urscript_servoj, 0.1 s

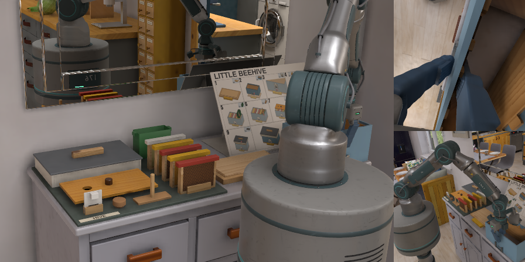R joints 51 53 90 0 37 38, 413 -470 76, 0 1 -100, 100 2 0, 12. Torso joints 306. Base. Camera -911 869 748, 81 -48 -33, -50 -86 3
servoj([0.8883, 0.9173, 1.5760, 0.0043, 0.6503, 0.6594])
rq_move(222)
set_torso([0.306])
set_base([0.000, 0.000, 0.0000])

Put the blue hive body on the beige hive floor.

servoj([0.8878, 0.8944, 1.5809, 0.0029, 0.6677, 0.6600])
rq_move(237)
set_base([0.000, 0.000, -0.0001])
